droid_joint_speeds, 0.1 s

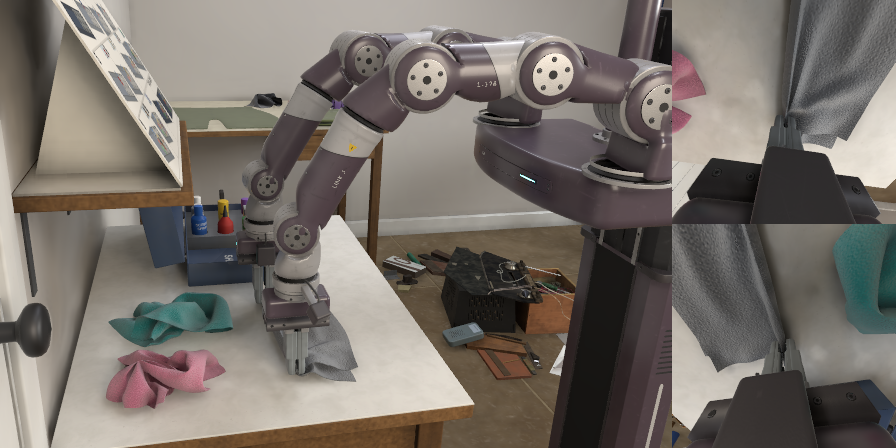R joints -7 81 -1 68 0 32 -84, 554 -130 20, 0 1 -100, 100 0 0, 9. L joints -9 76 5 69 0 29 -81, 537 115 21, 0 0 -100, -100 -1 0, 4. Torso joints 792. Base. Camera 694 976 574, -23 -91 -35, -97 23 3

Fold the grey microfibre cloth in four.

[0.00, -0.03, 0.02, 0.05, 0.01, -0.08, -0.02, 0.95, 0.01, 0.01, 0.00, -0.01, 0.04, 0.00, -0.05, 0.94, 0.000, 0.000, 0.000, 0.00]
